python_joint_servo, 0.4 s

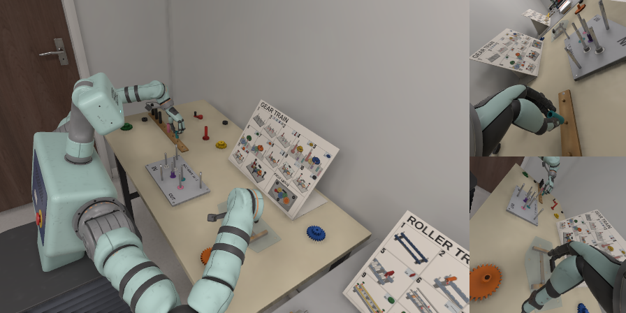R joints 13 94 22 123 135 -79 5, 435 -298 127, 0 0 -100, 57 82 0, 81, tips 13 -10 103, 18 89 104, 3 90 105. L joints 51 83 -23 96 132 -81 -15, 548 339 64, 0 0 -100, -51 86 0, 8, tips 13 -29 104, 20 -50 105, 6 -49 105. Torso joints 119. Base. Camera 58 -768 807, 49 65 -59, 82 -56 7
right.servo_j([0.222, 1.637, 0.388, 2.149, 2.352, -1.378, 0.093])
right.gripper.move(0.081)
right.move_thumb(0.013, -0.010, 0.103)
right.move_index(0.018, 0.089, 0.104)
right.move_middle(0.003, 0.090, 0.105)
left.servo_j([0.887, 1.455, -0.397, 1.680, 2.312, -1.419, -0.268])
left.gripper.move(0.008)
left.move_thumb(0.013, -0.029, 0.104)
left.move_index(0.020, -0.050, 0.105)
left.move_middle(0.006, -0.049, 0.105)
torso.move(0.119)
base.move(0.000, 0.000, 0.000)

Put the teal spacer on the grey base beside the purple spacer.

left.servo_j([1.028, 1.537, -0.421, 1.839, 2.301, -1.421, 0.028])
left.gripper.move(0.000)
left.move_thumb(0.014, -0.036, 0.102)
left.move_index(0.019, -0.047, 0.104)
left.move_middle(0.005, -0.045, 0.104)
